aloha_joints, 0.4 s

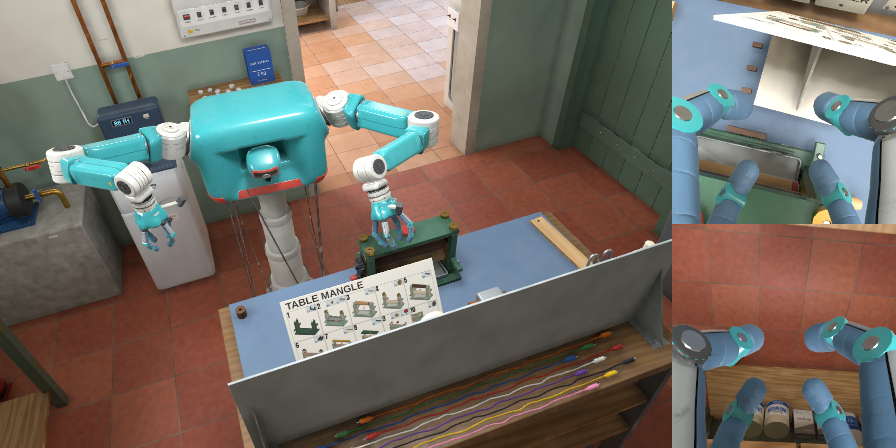R joints 88 82 -67 112 108 -95 87, 403 -326 351, 1 1 -100, 81 -59 0, 38, tips 0 -25 123, 25 0 123, 0 26 123, -25 0 123. L joints 76 61 -60 101 -117 89 26, 569 300 310, 50 18 -85, 78 -51 35, 51, tips 0 32 123, 33 0 123, 0 -32 123, -32 0 123. Torso joints 565. Base. Camera 1512 -16 1292, -73 12 -67, 23 97 -8
[1.324, 1.071, -1.049, 1.768, -2.051, 1.545, 0.450, 0.41, 0.000, 0.032, 0.123, 0.033, 0.000, 0.123, 0.000, -0.032, 0.123, -0.032, 0.000, 0.123, 1.531, 1.425, -1.176, 1.955, 1.892, -1.663, 1.521, 0.30, 0.000, -0.025, 0.123, 0.025, 0.000, 0.123, 0.000, 0.026, 0.123, -0.025, 0.000, 0.123, 0.565, 0.000, 0.000, 0.000]

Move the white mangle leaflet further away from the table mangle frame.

[1.325, 1.070, -1.050, 1.766, -2.052, 1.545, 0.450, 0.41, 0.000, 0.032, 0.123, 0.033, 0.000, 0.123, 0.000, -0.033, 0.123, -0.032, 0.000, 0.123, 1.530, 1.423, -1.177, 1.950, 1.892, -1.664, 1.517, 0.30, 0.000, -0.025, 0.123, 0.026, 0.000, 0.122, 0.000, 0.026, 0.123, -0.025, 0.000, 0.123, 0.565, -0.001, 0.007, -0.153]
